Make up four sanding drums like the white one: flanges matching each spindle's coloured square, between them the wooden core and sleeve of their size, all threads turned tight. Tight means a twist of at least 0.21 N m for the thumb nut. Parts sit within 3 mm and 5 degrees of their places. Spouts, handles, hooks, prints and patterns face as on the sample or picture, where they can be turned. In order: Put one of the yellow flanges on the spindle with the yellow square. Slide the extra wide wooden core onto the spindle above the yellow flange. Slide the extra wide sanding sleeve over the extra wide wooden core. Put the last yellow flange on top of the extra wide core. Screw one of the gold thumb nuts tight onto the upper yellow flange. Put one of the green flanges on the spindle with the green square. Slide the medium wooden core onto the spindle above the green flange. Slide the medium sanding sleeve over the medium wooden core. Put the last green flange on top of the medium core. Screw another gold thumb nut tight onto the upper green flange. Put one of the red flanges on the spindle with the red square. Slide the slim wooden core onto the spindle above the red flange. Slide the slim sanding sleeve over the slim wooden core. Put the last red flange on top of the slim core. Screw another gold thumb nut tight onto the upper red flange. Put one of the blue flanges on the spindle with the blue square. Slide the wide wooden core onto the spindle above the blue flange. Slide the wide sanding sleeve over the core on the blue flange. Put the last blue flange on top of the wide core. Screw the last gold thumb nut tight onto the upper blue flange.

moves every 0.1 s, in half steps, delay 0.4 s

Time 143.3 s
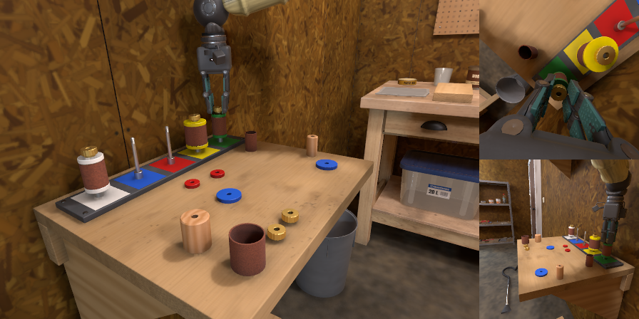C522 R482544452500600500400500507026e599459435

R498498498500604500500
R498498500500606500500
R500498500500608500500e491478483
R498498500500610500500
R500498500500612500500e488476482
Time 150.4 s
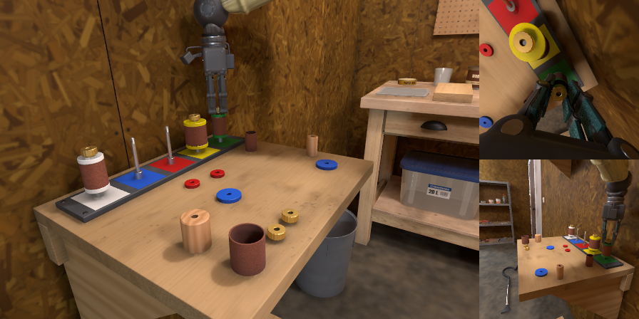C522 R482544453500600500501500600026e595451429

R500496500500612500500
R500496500500614500500e479472467
R500496498500612500500
R500496498500610500500e477474464
R502496498500612500500
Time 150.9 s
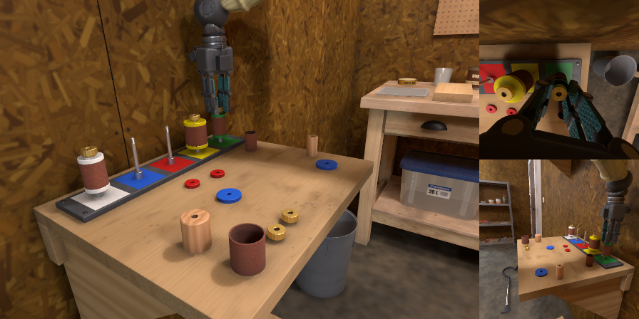C522 R482544453500600500586500551025e591444423

R502496498500612500500e474474460
R502496498500610500500
R502496498500600500500
R500496498500582498500e477486466
R500496498500548498500
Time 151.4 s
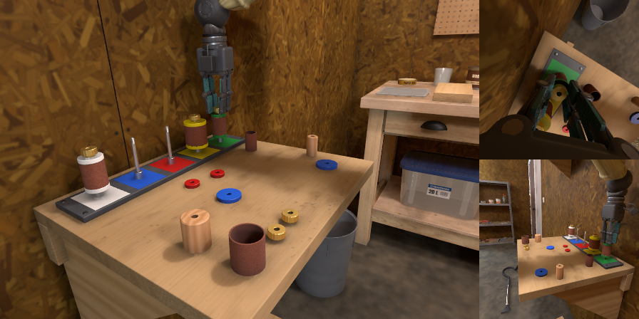C522 R482544453500600500587500451025e586437414

R500496498500516500500
hold
hold
hold
hold
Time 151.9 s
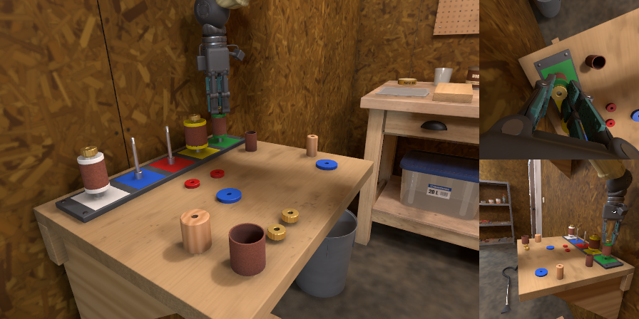C522 R482545453500600500526500404025e579433405

R502494498
hold
hold
R500494498500500500510
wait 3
R502500500500492500500
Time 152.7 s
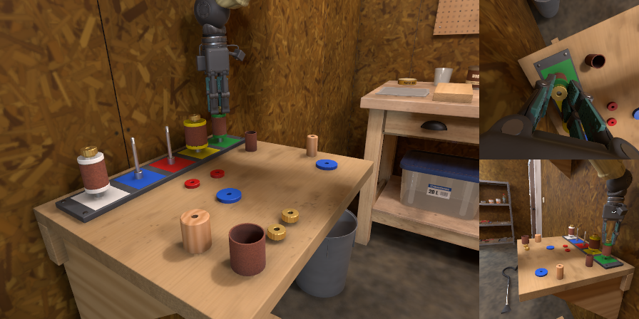C522 R482545453500600500526500403026e579432405

R502498500500462500500
R500498500502428500500
R500500500502404500500e526520540
R500500500500394500500
R498500500500390500500
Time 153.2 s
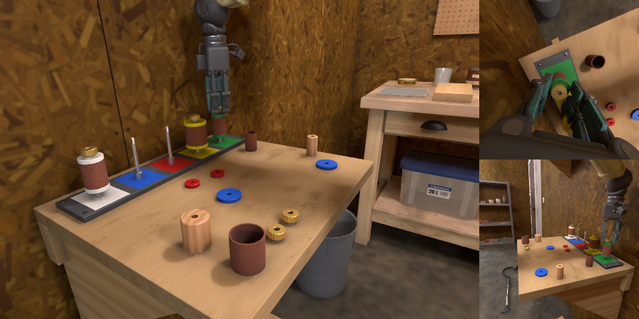C522 R482544453500600500531500405036e580432405

R498498498500388500500e524528540
R497498496500388500500
R500498500500388500500e524530538
R500500500500388500500
R500500498500388500500e519530533
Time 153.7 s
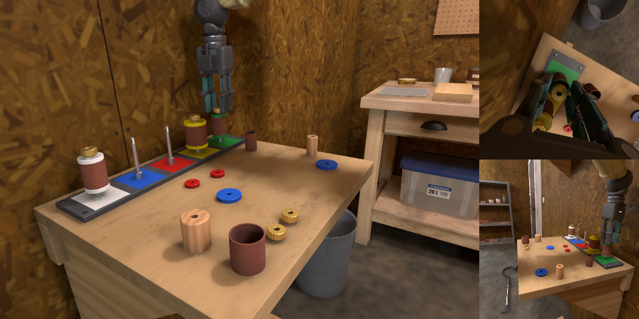C522 R482544453500600500595500467036e586437414

R499500496502390500500
R499498496500390500500
R499498496500388500500e515530526
R500500498500388500500
R502500498500390500500
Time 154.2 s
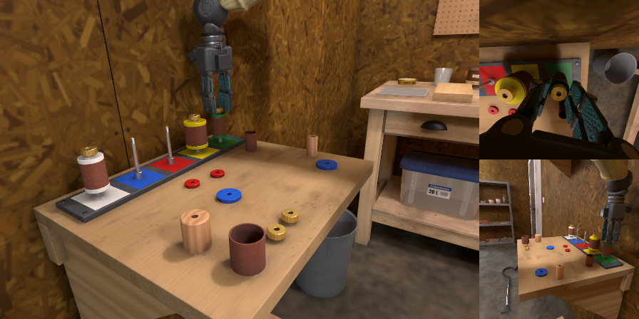C522 R482544453500600500576500565036e592445424

R499498496500394500500e512526520
R501498494502394500500
R502500498500394500500
R502498498500394500500e511522516
R502498498500394500500
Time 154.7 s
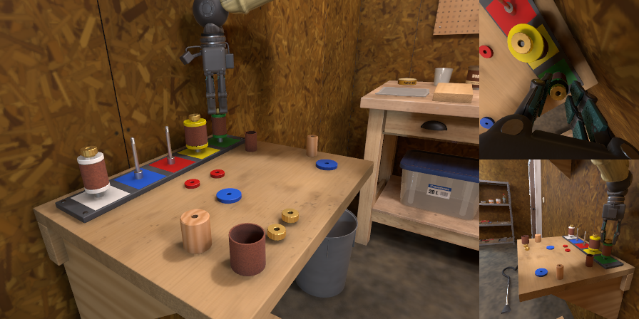C522 R482544453500600500483500599036e595452430

R502500498500400500500
R502500498500410500500e511520512
R502498498500442500500
R502498500500476502500
R500498498
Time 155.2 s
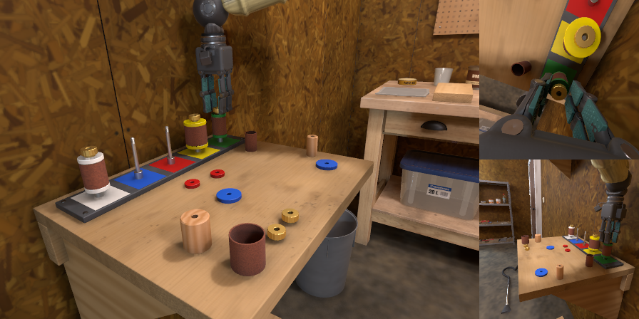C522 R482544453500600500409500541036e598458434

R499498496500500500482
hold
hold
hold
R500500498500504500500
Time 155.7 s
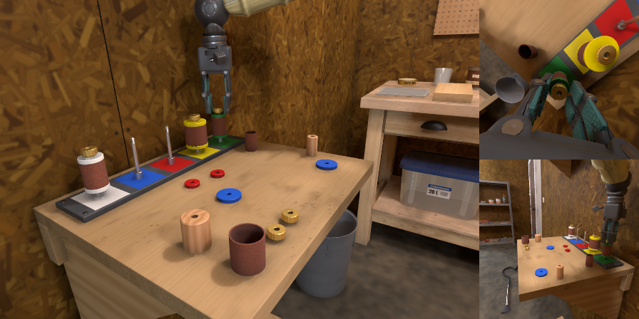C522 R482544453500600500400500507035e599461436

R500500498500524500500
R500500498500552500500
R500500498500578500500
R500500498500596500500e494482489
R498500500500604500500
